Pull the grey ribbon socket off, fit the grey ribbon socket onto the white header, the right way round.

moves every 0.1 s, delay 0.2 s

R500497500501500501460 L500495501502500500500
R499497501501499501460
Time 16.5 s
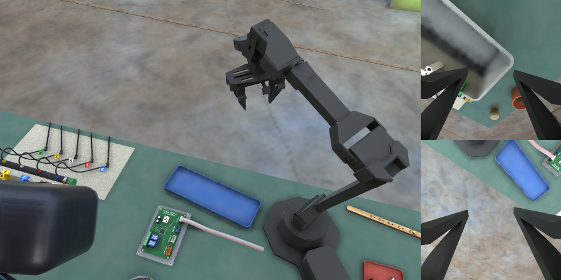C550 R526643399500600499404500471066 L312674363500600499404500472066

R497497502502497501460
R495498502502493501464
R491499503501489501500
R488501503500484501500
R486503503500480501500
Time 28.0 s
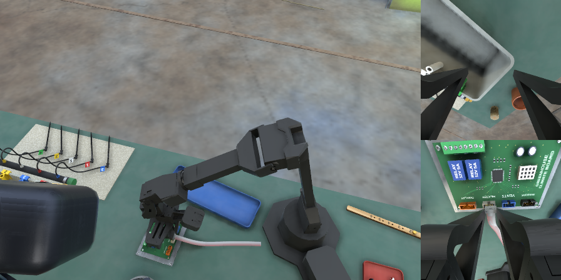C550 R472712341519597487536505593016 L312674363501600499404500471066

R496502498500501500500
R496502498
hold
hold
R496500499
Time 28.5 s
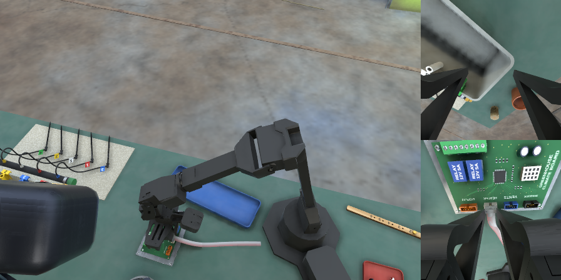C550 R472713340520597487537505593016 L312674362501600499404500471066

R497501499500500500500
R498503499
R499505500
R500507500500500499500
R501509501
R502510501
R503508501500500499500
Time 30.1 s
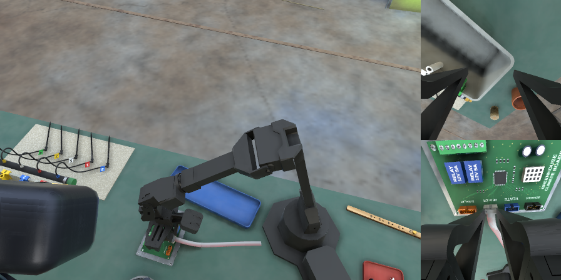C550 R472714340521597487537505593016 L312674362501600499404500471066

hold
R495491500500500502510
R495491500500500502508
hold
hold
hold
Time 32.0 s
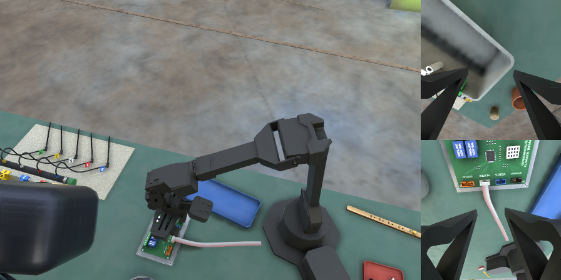C550 R479699340521597487536505593040 L312674362501600499404500471066

hold
hold
hold
hold
hold
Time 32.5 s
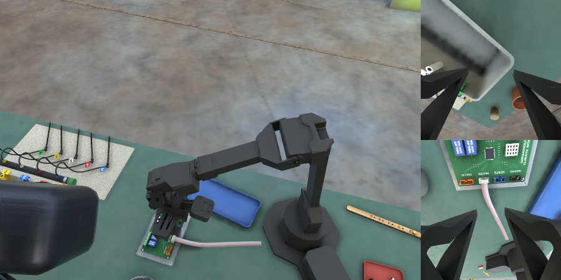C550 R480699340521597487536505593040 L312674362501600499404500471066

hold
hold
hold
hold
hold
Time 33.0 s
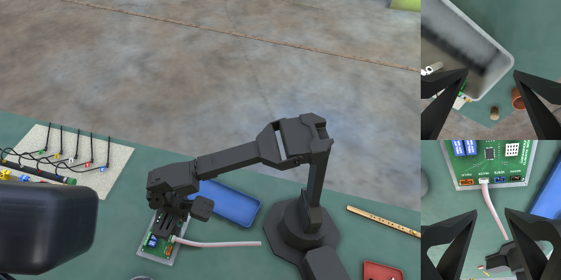C550 R480699340521597487536505593040 L312674362501600499404500471066

done
